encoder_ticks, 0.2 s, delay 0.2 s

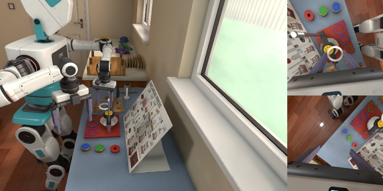R joints 108 84 -88 120 -78 107 -96, 340 -390 267, 0 0 -100, 73 69 0, 128. L joints 95 3 -97 89 -84 84 -11, 402 -55 154, -2 1 -100, -99 10 2, 68. Torso joints 375. Base. Camera 596 -1013 786, 4 87 -49, 100 1 9
3279,3004,1048,3408,1158,3260,954,128,3129,2086,948,3060,1092,3006,1925,68,375,0,0,2048

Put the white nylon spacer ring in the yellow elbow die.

3279,3005,1048,3408,1159,3260,953,128,3102,2049,933,2967,1069,2985,1873,58,375,0,0,2048
